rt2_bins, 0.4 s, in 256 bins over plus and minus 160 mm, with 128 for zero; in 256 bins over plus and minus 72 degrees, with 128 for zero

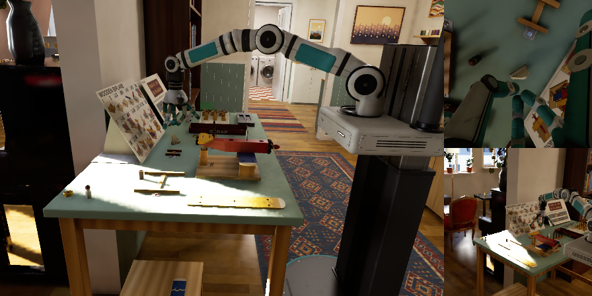R 734 -267 99, 0 1 -100, 82 -57 -1, 7, tips 0 -10 142, 110 -36 132, 7 10 143, -7 10 143, -110 -36 132. Base. Camera 567 1034 455, -3 -94 -34, -100 2 4

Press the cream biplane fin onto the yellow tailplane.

0 129 125 115 128 128 127 223 128 128 128 128 128 128 128 128 127 128 128 127 128 128 128 128 128 128
